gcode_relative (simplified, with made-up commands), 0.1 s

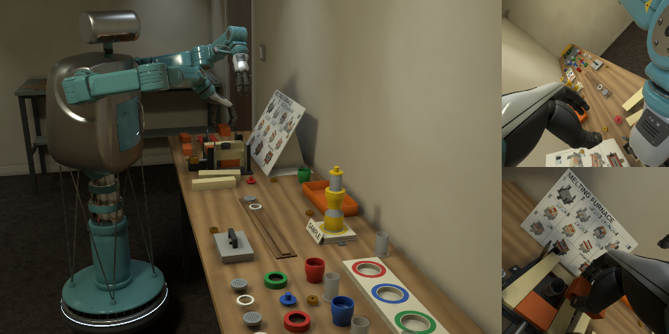R 511 50 187, -1 -1 -100, 91 42 -1, 35, tips 15 20 125, 21 69 126, 4 71 125. L 595 13 333, 5 2 -100, -41 91 0, 49, tips 16 -15 124, 21 -79 125, 4 -79 126. Base. Camera 1023 -1893 699, -19 93 -32, 98 20 -1

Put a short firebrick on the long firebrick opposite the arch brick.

T1 G91 G1 X9.2 Y16.3 Z-11.9 A0.0 B0.0 C0.0 S20.1
T2 G91 G1 X0.0 Y0.0 Z0.0 A0.0 B0.0 C0.0 S49.2
